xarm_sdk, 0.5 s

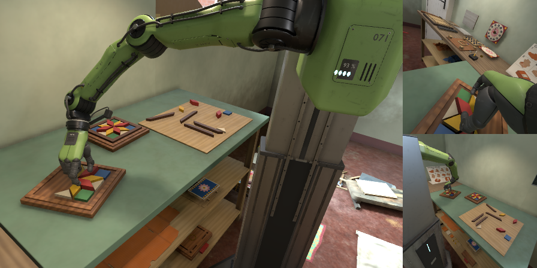R 160 -634 67, -2 13 -99, 99 13 -1, 30, tips 18 17 116, 15 80 120, 6 43 74, -10 40 66. Base. Camera 701 -193 572, -87 -16 -47, -23 97 9
arm.set_servo_cartesian([160.2, -633.6, 67.0, -179.6, -7.6, 97.2])
arm.set_gripper_position(263)
arm.move_thumb(18.1, 17.3, 115.9)
arm.move_index(14.9, 80.5, 119.5)
arm.move_middle(6.5, 43.3, 74.0)
arm.move_ring(-9.7, 40.0, 65.7)
base.move(0.0, 0.0, 0.0)

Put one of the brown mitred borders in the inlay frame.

arm.set_servo_cartesian([160.1, -633.9, 67.8, -179.6, -7.7, 97.3])
arm.set_gripper_position(634)
arm.move_thumb(15.0, -11.7, 123.6)
arm.move_index(15.5, 104.7, 124.5)
arm.move_middle(6.5, 43.4, 73.7)
arm.move_ring(-9.7, 40.0, 65.8)
